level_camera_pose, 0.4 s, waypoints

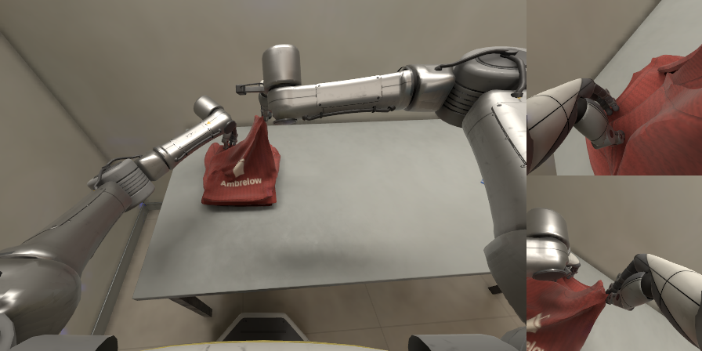R 9 346 557, -1 99 15, -8 -15 99, 0, tips 17 44 135, 24 56 136, 6 49 133, -11 52 131. L -146 571 668, -4 99 -14, -27 -14 -95, 40, tips 14 -23 134, 25 -79 135, 6 -79 135, -11 -80 132. Base. Head 0 49. Camera 1444, 0 75 66, 100 0 0
R502587389499599515492485599000t500500500i500500500m500500500r500500500 L464643417496599486473486405040t500500500i500500500m500500500r500500500 B500500500 E500500

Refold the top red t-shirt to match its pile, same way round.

Rt504529488i497481492m500497499 L464644417496599487473486405041
